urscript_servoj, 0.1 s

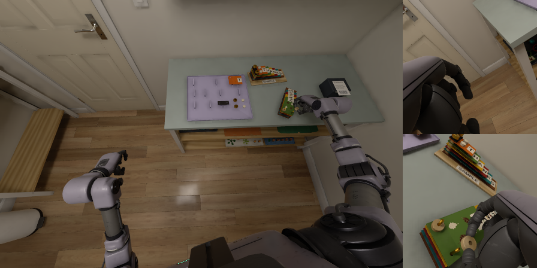R joints 4 57 71 60 -47 -5, 458 -691 86, 0 0 -100, 97 -22 0, 7, tips 15 30 108, 22 60 109, 5 44 64, -12 42 57, -28 39 52. L joints -7 17 133 17 -87 4, 410 298 146, 0 0 -100, -99 15 0, 15, tips 15 -25 109, 23 -67 109, 5 -43 74, -11 -40 66, -27 -38 59. Torso joints 557. Base. Head -17 69. Camera 213 -17 784, 35 -11 -93, -29 -96 0
servoj([0.0767, 0.9916, 1.2310, 1.0447, -0.8165, -0.0809]) # right
rq_move(237) # right
set_thumb([0.015, 0.030, 0.108]) # right
set_index([0.022, 0.060, 0.109]) # right
set_middle([0.005, 0.044, 0.064]) # right
set_ring([-0.012, 0.042, 0.057]) # right
set_little([-0.028, 0.039, 0.052]) # right
servoj([-0.1230, 0.2965, 2.3250, 0.3029, -1.5241, 0.0759]) # left
rq_move(215) # left
set_thumb([0.015, -0.025, 0.109]) # left
set_index([0.023, -0.067, 0.109]) # left
set_middle([0.005, -0.043, 0.074]) # left
set_ring([-0.011, -0.040, 0.066]) # left
set_little([-0.027, -0.038, 0.059]) # left
set_torso([0.557])
set_base([0.000, 0.000, 0.0000])
set_head([-0.2988, 1.2014])

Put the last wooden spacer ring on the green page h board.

servoj([0.1095, 0.9470, 1.1738, 1.0280, -0.8045, -0.1323]) # right
rq_move(255) # right
set_thumb([0.016, 0.034, 0.107]) # right
set_index([0.022, 0.056, 0.107]) # right
set_ring([-0.011, 0.041, 0.058]) # right
set_little([-0.027, 0.039, 0.052]) # right
servoj([-0.1220, 0.2934, 2.3246, 0.3013, -1.5253, 0.0740]) # left
set_little([-0.027, -0.037, 0.059]) # left
set_head([-0.2963, 1.2008])
